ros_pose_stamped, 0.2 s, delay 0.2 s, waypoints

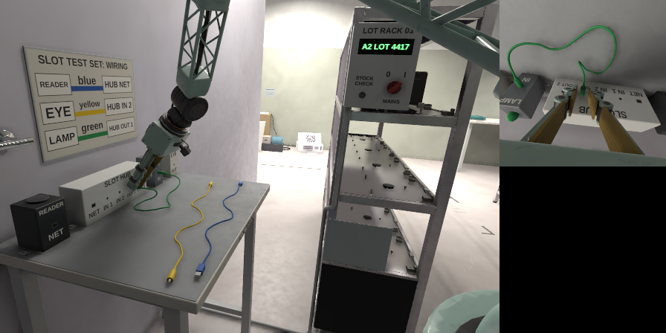R 829 -605 77, 59 0 -81, 0 100 0, 29. Base. Camera 234 176 418, 24 -93 -29, -96 -27 4
pose: {position: {x: 0.8294, y: -0.6050, z: 0.0774}, orientation: {x: 0.001, y: 0.951, z: 0.002, w: 0.308}}
gripper: {position: 0.0295}
base: {forward: 0.0000, left: 0.0000, turn_left: 0.000}

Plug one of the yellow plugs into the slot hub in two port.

pose: {position: {x: 0.8232, y: -0.6037, z: 0.0854}, orientation: {x: -0.003, y: 0.951, z: 0.001, w: 0.308}}
base: {forward: 0.0003, left: 0.0000, turn_left: 0.000}
